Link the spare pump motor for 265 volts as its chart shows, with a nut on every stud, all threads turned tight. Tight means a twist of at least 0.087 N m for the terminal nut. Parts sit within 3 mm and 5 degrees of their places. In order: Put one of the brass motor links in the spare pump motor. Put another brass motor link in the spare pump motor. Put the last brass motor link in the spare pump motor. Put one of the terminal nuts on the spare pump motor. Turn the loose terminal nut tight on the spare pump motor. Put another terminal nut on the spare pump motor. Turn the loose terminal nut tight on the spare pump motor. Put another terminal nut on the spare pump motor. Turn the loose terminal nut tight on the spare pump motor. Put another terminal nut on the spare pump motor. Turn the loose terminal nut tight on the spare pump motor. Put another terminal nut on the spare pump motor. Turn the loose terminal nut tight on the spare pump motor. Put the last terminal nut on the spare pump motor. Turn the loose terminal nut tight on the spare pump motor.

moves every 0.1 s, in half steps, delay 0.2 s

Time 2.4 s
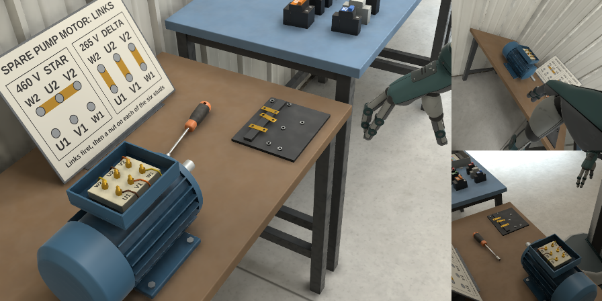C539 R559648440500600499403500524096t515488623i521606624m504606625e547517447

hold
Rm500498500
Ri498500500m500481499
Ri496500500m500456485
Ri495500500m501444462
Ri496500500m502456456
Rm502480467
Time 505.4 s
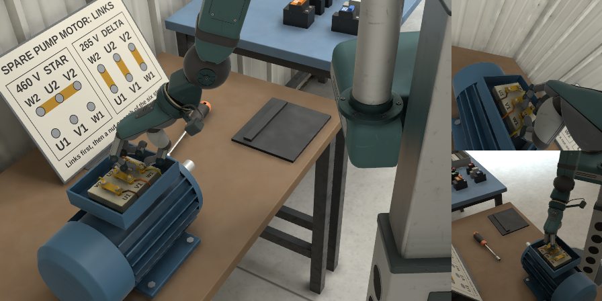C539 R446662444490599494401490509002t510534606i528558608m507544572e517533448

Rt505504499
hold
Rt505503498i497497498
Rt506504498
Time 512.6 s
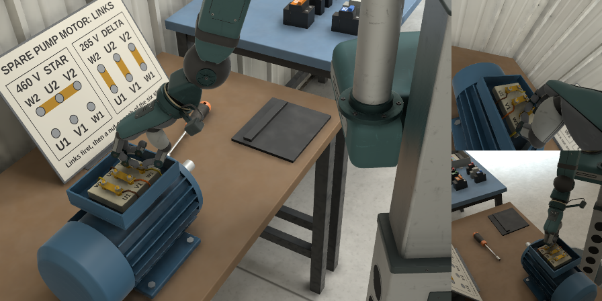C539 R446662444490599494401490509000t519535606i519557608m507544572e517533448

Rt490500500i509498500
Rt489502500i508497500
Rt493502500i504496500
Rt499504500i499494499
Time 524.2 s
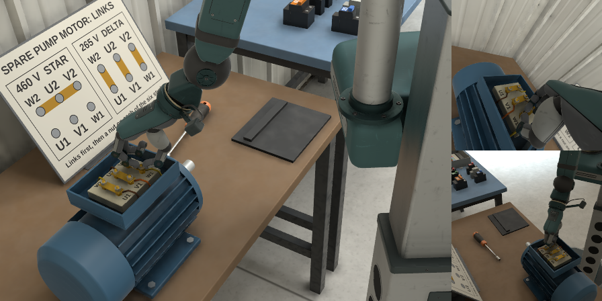C539 R446663444490599494401490509000t519535606i519556608m507544572e517533448

Rt491500500i507499500
Rt489502501i510497500
Ri507496500
Rt497504500i502495499
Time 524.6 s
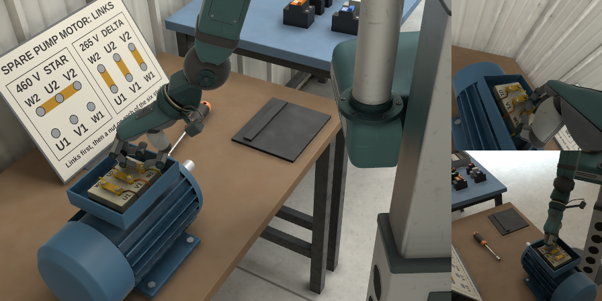C539 R446663444490599494401490509004t516533605i521560608m507544572e517534448

Rt502505499i497494498
Rt505507498i496493498
Rt505505499
Rt505504499i497497499
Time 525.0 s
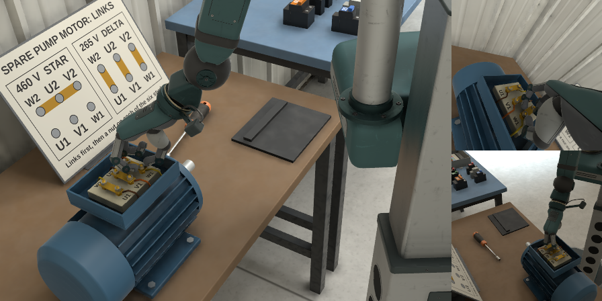C539 R446663444490599494401490509000t509537606i527555607m507544572e517534448

hold
Rt506503498i496497498
Rt506504497
Rt507504497i497497497
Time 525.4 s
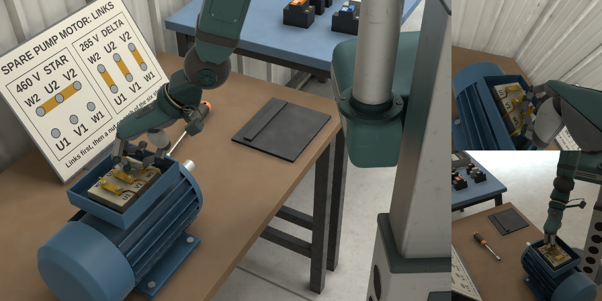C539 R446663444490599494401490509000t511537607i524554608m507544572e517533448

Rt506504497i497497498
Rt506505497
hold
Rt503500500i499501500
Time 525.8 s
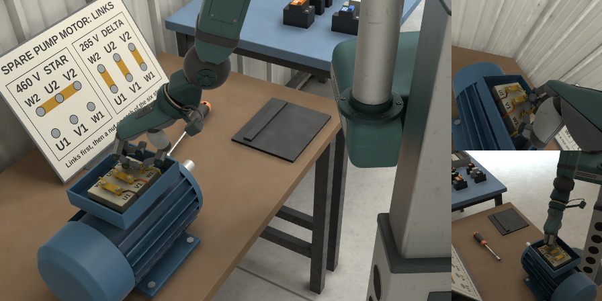C539 R446663444490599494401490509000t516535606i521555608m507544572e517533448

Rt502498499i499504499
Ri499505499
Rt498498500i501504500
Rt493499500i506501500
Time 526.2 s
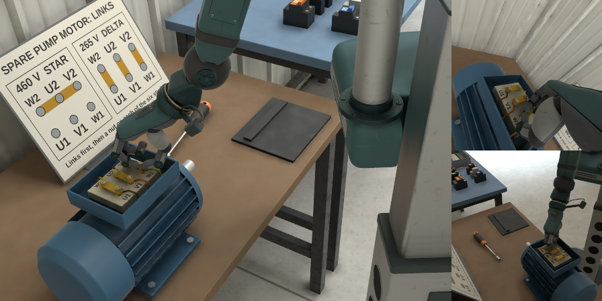C539 R446663444490599494401490509000t520535606i519557608m507544572e517533448

Rt489501500i509498500
Rt490502500i508497500
Rt495503500i504495500
Rt501505499i499494499
